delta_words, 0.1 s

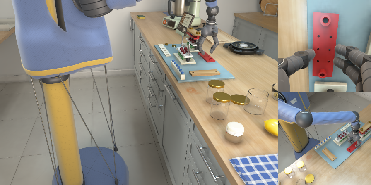R 461 535 1556, 1 100 0, -99 1 -14, 39, tips 0 -32 177, 15 30 178, -15 30 178. Base. Camera 1518, 0 48 87, 100 0 0

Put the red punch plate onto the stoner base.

R left 1 down 2 near 1 close 1t500500500i500500500m500500500 B500500500
